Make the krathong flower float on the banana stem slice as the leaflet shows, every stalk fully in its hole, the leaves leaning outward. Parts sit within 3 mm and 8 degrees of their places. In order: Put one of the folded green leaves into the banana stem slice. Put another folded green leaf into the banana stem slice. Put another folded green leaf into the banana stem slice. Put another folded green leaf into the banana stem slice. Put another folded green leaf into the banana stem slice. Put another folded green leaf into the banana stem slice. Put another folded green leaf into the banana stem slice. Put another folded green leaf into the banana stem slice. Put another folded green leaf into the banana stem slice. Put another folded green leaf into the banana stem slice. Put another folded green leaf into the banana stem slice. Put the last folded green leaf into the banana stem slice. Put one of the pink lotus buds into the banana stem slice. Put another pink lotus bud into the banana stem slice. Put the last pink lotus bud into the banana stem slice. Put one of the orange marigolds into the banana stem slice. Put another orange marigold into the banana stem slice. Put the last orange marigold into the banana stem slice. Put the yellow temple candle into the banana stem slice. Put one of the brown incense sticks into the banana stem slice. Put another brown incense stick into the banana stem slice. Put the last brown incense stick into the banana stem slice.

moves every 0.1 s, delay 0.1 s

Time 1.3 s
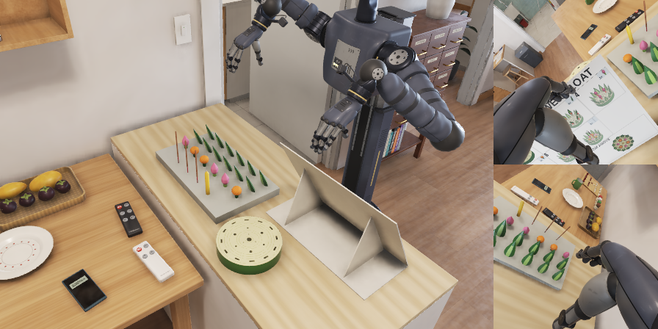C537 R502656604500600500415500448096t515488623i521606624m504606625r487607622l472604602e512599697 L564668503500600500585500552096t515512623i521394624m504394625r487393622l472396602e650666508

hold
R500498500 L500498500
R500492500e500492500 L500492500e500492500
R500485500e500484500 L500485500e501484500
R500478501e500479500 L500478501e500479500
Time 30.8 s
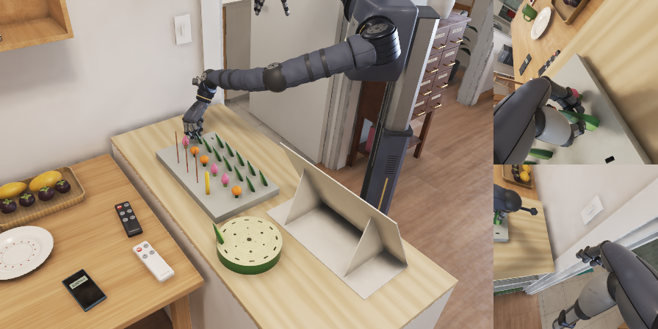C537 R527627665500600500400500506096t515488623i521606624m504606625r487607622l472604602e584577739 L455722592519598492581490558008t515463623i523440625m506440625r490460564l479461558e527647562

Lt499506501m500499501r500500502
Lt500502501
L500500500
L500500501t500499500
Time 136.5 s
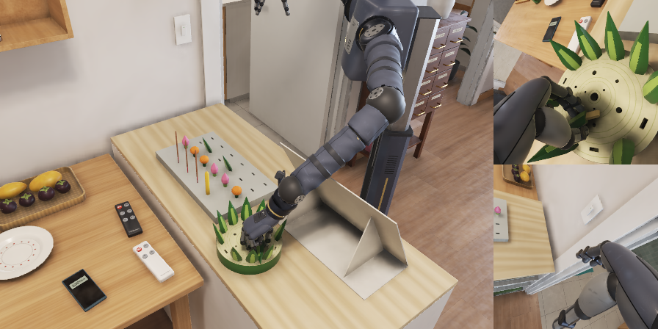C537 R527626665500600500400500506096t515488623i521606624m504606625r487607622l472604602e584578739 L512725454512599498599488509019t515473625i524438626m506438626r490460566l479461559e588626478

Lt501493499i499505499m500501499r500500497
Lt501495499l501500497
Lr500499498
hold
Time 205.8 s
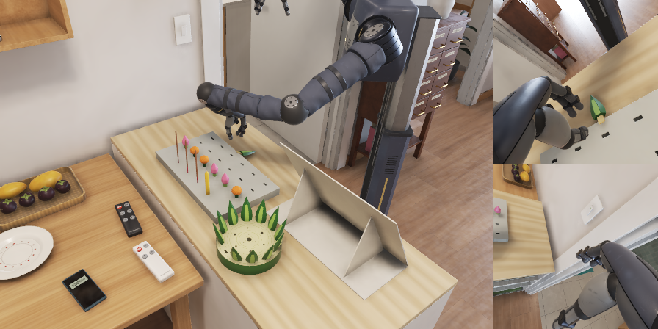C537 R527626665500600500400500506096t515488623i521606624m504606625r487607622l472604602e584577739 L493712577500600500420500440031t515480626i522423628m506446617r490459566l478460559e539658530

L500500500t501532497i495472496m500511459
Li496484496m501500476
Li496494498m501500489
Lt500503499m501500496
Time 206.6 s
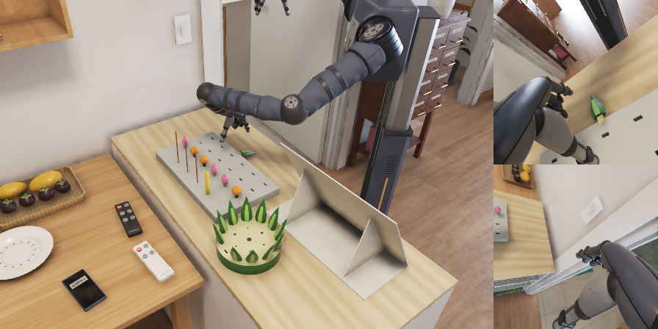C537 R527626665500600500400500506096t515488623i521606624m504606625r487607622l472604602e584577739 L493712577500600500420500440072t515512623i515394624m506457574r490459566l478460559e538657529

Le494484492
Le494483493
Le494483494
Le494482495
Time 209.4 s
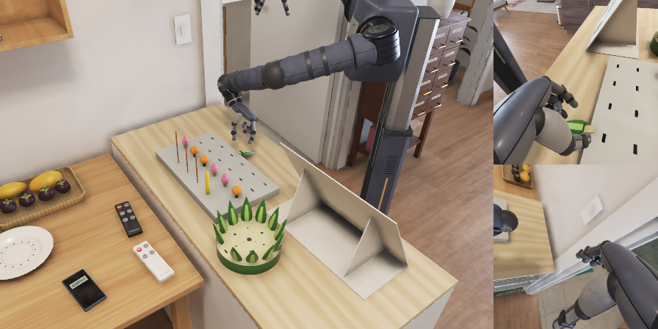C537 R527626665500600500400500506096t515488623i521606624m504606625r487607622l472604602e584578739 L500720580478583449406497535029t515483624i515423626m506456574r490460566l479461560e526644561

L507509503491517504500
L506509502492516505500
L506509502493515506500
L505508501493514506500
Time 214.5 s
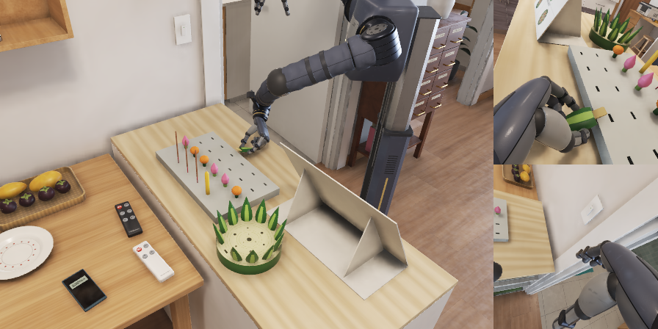C537 R527626665500600500400500506096t515488623i521606624m504606625r487607622l472604602e584577739 L504731582438562453437496577018t515477625i515431626m506456566r490458559l479460554e531654567

hold
L500493500
L500487500500499500500
L498484500503493497500
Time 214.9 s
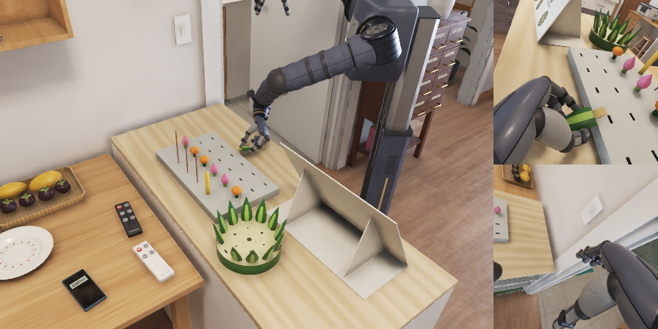C537 R527626665500600500400500506096t515488623i521606624m504606625r487607622l472604602e584577739 L503728582438562453437496577018t515477625i515431626m506456566r490458559l479460554e530652566

L498485500506486493500
L496486499510479490500
L495488499513475489500e495488488
L494489498515474490500e493485489
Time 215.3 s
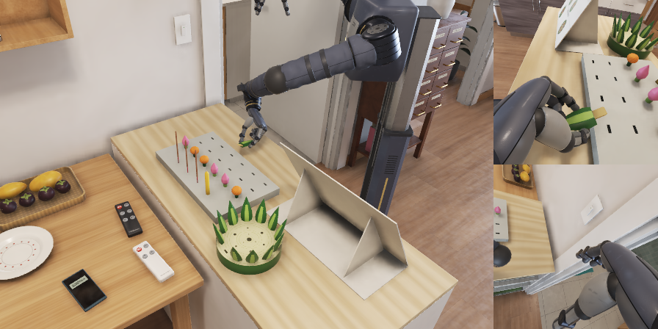C537 R527626665500600500400500506096t515488623i521606624m504606625r487607622l472604602e584578739 L503723581461576448417496556018t515477625i515431626m506456566r490458559l479460554e528648562

L494490498516474491500e495489485
L494491497517473493500e498495479
L495492496517473495500e500498475
L495492495518474497500
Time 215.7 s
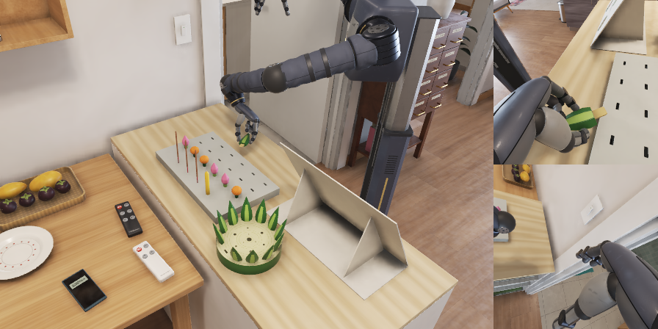C537 R527626665500600500400500506096t515488623i521606624m504606625r487607622l472604602e584578739 L502720581489590459402496518018t515477625i515431626m506456566r490458559l479460554e526645554

L495493494518474498500
L495494495518474500500
L496494495518474502500
L497494494518474503500
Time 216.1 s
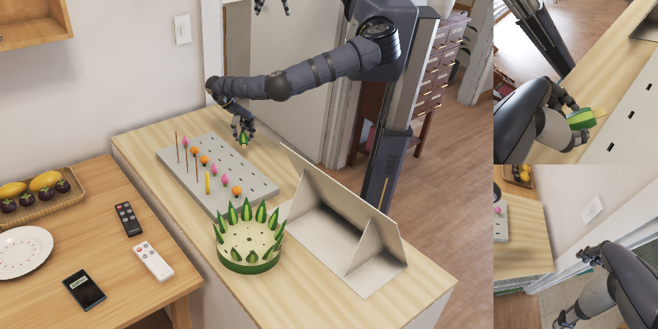C537 R527626665500600500400500506096t515488623i521606624m504606625r487607622l472604602e584578739 L500717580501598483402497478018t515477625i515431626m506456566r490458559l479460554e529645538

L497494494518474505500
L498495495517474507500
L498496495516473509500
L498496495515473510500
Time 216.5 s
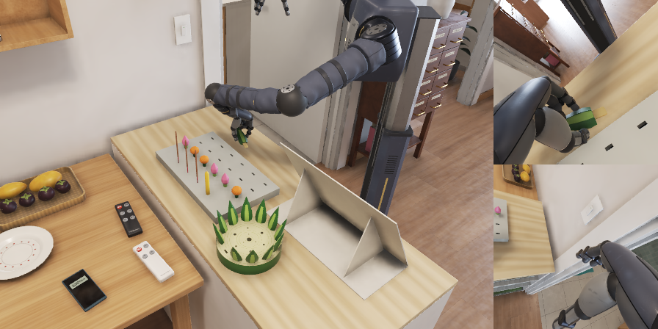C537 R527626665500600500400500506096t515488623i521606624m504606625r487607622l472604602e584578739 L498715579493600506419498442018t515477625i515431626m506456566r490458559l479460554e539648518

L499496495514474512500
L499497497513474513500
L499497497512474514500
L499497497510474516500e536496467
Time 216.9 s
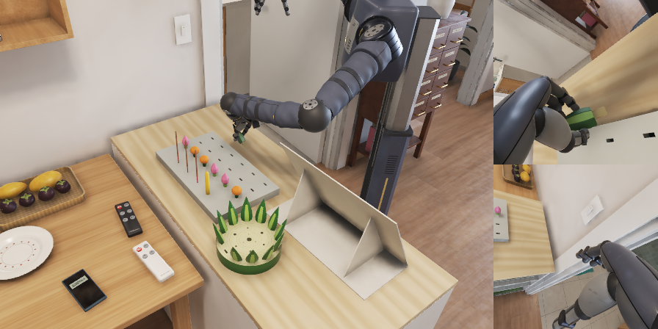C537 R527626665500600500400500506096t515488623i521606624m504606625r487607622l472604602e584578739 L496713577470594517448499415018t515477625i515431626m506456566r490458559l479460554e554649502

L500497498509474517500
L500498500507477515500
L500498500504480514500
L500499501503482513500
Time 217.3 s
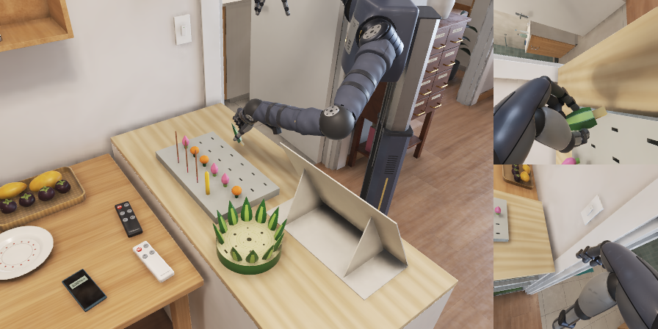C537 R527626665500600500400500506096t515488623i521606624m504606625r487607622l472604602e584578739 L495711576445583510481499402018t515477625i515431626m506456566r490458559l479460554e565647492

L500499502503485512500e518512496
L500498502502486510500e522526501
L499498500501485510500
L498499499500483512500
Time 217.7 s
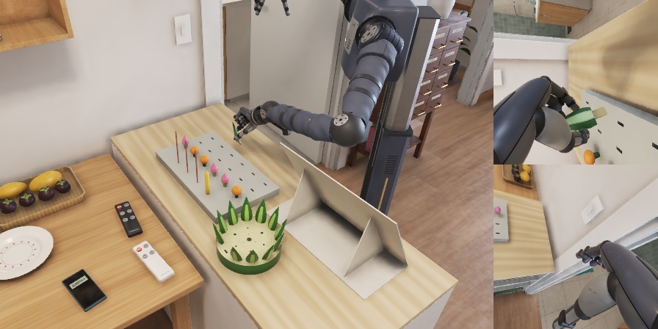C537 R527627665500600500400500506096t515488623i521606624m504606625r487607622l472604602e584578739 L494710576431573499503501400018t515477625i515431626m506456566r490458559l479460554e574656492

L496499500498481514500
L495500500497479515500e536556532
L494503500496476516500
L495507499494473517500
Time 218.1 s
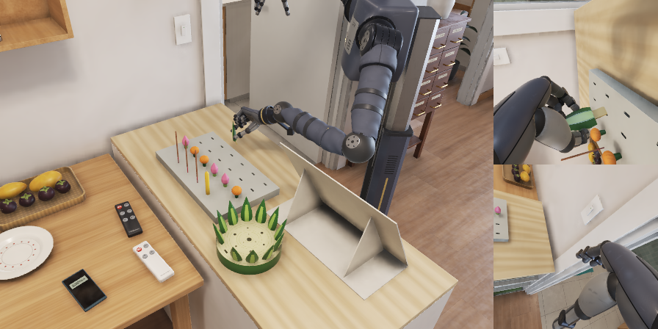C537 R527626665500600500400500506096t515488623i521606624m504606625r487607622l472604602e584578739 L492710575422557475532502405018t515477625i515431626m506456566r490458559l479460554e588678505

L496511500492472517500
L498514502491475515500
L500518503494484509500
L501520503497494503500
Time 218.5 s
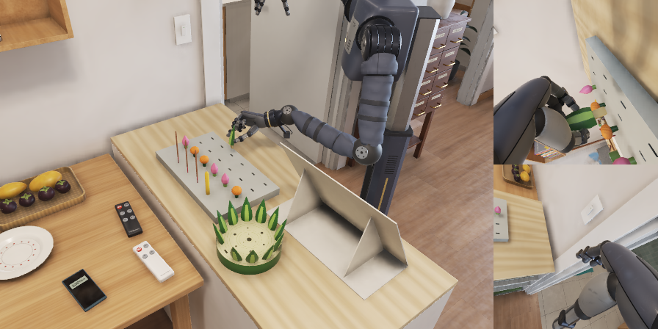C537 R527626665500600500400500506096t515488623i521606624m504606625r487607622l472604602e584578739 L491714574426538444561502421018t515477625i515431626m506456566r490458559l479460554e602695531

L500513501
L500505500
hold
Lt500498500i500503500
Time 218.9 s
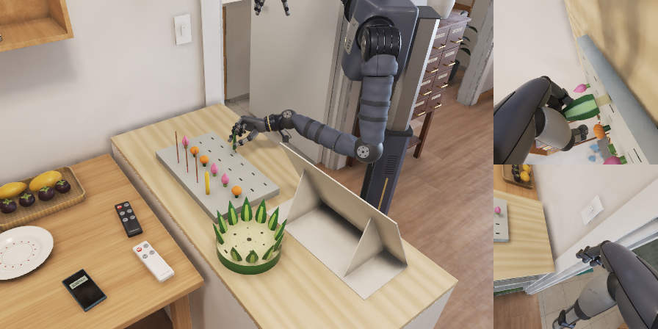C537 R527626665500600500400500506096t515488623i521606624m504606625r487607622l472604602e584578739 L491718574426537443561502421008t516470623i516438624m506456566r490458559l479460554e603696533

Lt499499501i499501501m500500508r500502507l500501506
Lt499499501
Lt499497501i500502501l500501505
Lt500496500i501504500r500500502
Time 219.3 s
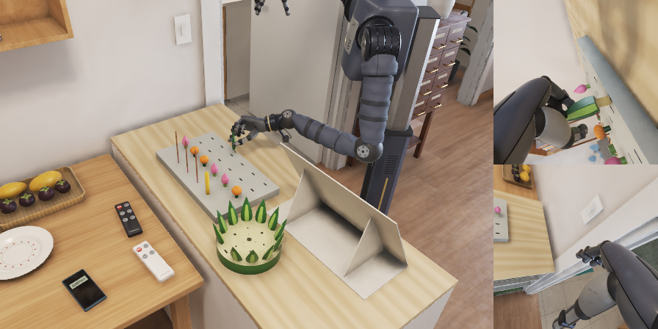C537 R527626665500600500400500506096t515488623i521606624m504606625r487607622l472604602e584578739 L491718574426537443561502421006t515469625i515439626m506457574r490460565l478461559e603696533

Lt500495500i501505500
L500500500t500495500i500506500
Lt500495500i500505500
Lt500495500i501506500
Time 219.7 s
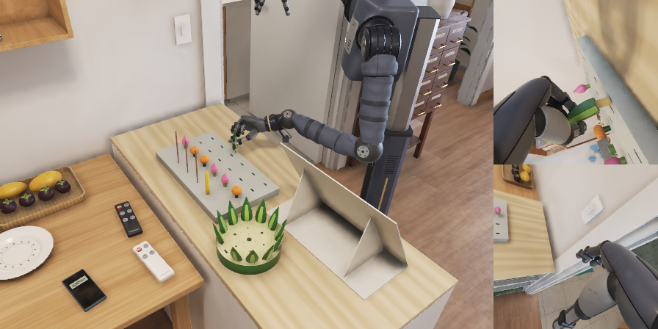C537 R527626665500600500400500506096t515488623i521606624m504606625r487607622l472604602e584578739 L491718574426537443561502421000t515463625i516445626m506456574r490460566l478461560e603696533

Lt500498500i501503500
Lt500495498i501506498m500500499r500500499l500500499
Li501507497m500500497r500500497l501500497
Lt501491497i501509497
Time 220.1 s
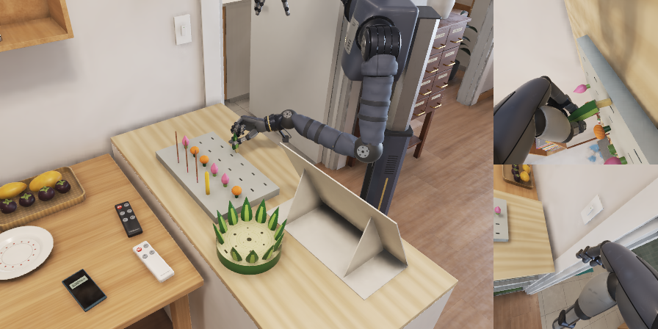C537 R527626665500600500400500506096t515488623i521606624m504606625r487607622l472604602e584578739 L491718574426537443561502421000t515463625i517447626m506456573r490460565l478461559e603696533

Lm500500497r500500497
L500500501501500499500t500496499i500504499m500500499r500500499
L500499504503500497500t500501500i501500500m500500501r500500501l500500501
L501499506503500495500t500502500i500498500m500500502r500500502
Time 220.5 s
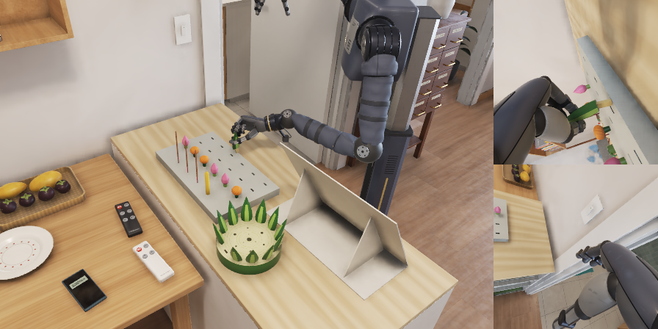C537 R527626665500600500400500506096t515488623i521606624m504606625r487607622l472604602e584578739 L491718575427539444561502421000t515462624i516447626m506456571r490460563l479461557e603696533

L503499506503500495500t500503500i500498500
L504499505503500496500l500500501
L504499504502500497500t501500500i499497500m500500501r500500501
Lt500499500m500500501l500500501
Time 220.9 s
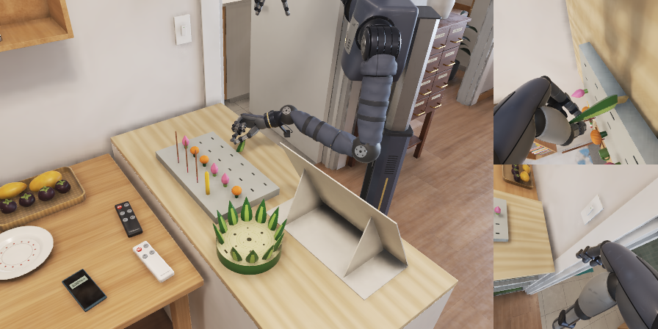C537 R527626665500600500400500506096t515488623i521606624m504606625r487607622l472604602e584578739 L492718577430546446561501421000t515465624i516445626m506456573r490460564l479461558e601696533

Lm500500501r500500501
Lm500500501r500500501
hold
L500500500501500500500
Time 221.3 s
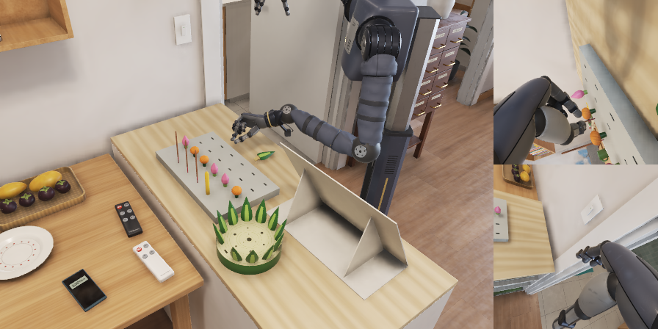C537 R527626665500600500400500506096t515488623i521606624m504606625r487607622l472604602e584578739 L493718578430546446561501421000t515464624i516443626m506456574r490460566l479461559e601696533

hold
Ll500500501
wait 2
Lt500504501i499494501
Lt500517503i499479503
Lt500534502i498463501
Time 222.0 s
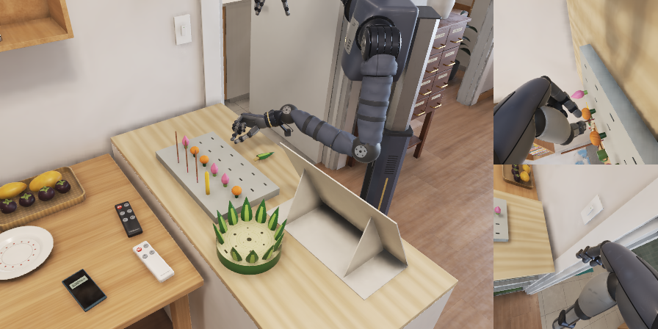C537 R527626665500600500400500506096t515488623i521606624m504606625r487607622l472604602e584578739 L493718578430547446561502421003t515466625i515440626m506456574r490460566l478461560e601696533

Lt500541498i499460497
Lt501532496i501472495
Lt500518496
hold
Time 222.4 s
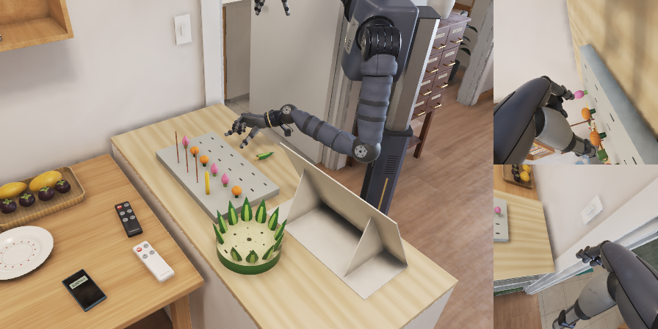C537 R527626665500600500400500506096t515488623i521606624m504606625r487607622l472604602e584578739 L493718578430547446561502421066t515508624i515397625m506456574r490460566l478461560e601696533

hold
L501493500t500497501i500503501
L501487500t500489501i500511501
L500481501500503499500t500489501i500511501
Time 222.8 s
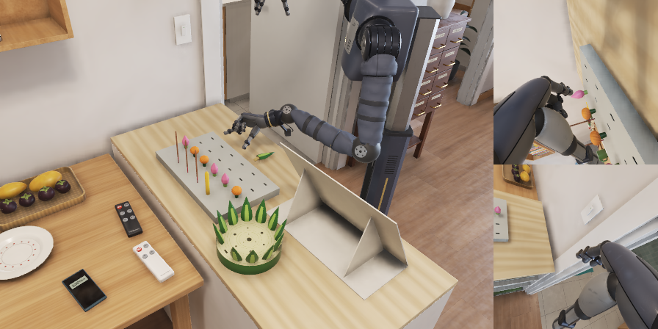C537 R527626665500600500400500506096t515488623i521606624m504606625r487607622l472604602e584578739 L493716578430547446561502421069t515510624i515396624m506456574r490460566l478461560e601696532

L501479502501507497500t500489500i500512498
L504482506503516495500t500491496i500513489
L506489509505525492500t500489490i500515483
L507496510505530489500t501488483i501510485
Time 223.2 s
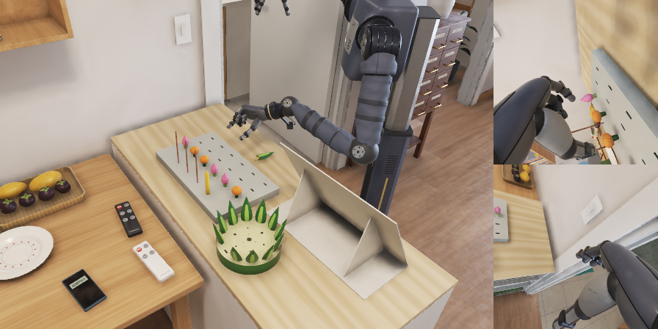C537 R527626665500600500400500506096t515488623i521606624m504606625r487607622l472604602e584578739 L494709580424552460547501412044t515495623i515416619m506456574r490460566l478461560e594689518

L506500509503530489500t501491486i501503493
L504503508502529489500t500496492i500501498
L504504508502528489500t499499499i500501499
L503504505501524490500t500499499i500501500
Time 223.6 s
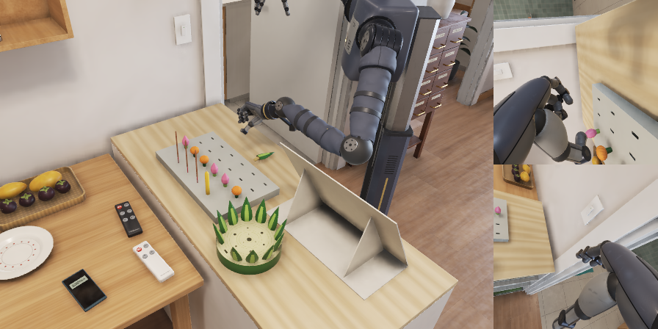C537 R527626665500600500400500506096t515488623i521606624m504606625r487607622l472604602e584578739 L496709586424565495506500400030t516484608i516423608m506456574r490460566l478461560e577668499

L502504503500520491500t500498500i500502500l501500499
L501504503499518492500t500495499i500505499m500500497r500499498l501500498
L501503503498518493500t500500499i500499500m500500501r500500501l501500500
L502504503498520492500i500498500m500500501r500500501l500500501e482488505
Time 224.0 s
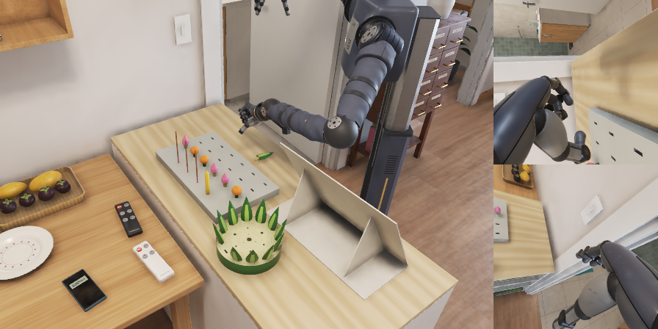C537 R527626665500600500400500506096t515488623i521606624m504606625r487607622l472604602e584578739 L498711588434573516477500403025t516481607i516426607m506456573r490460565l479461559e564652495

L504504503498521492500l500500501e488502509
L507505503497524491500
L507504500495527491500
L509504498493529491500
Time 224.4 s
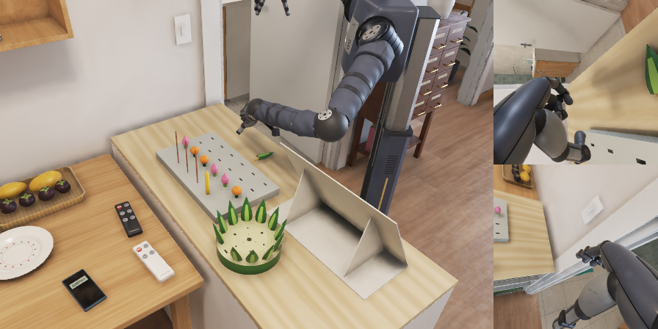C537 R527626665500600500400500506096t515488623i521606624m504606625r487607622l472604602e584578739 L500714590451581531447500416028t516483607i516423607m506456574r490460566l479461560e558653500

L509504496492530492500
L509504495491530492500
L509504494490530493500
L510505495489530494500e473494528
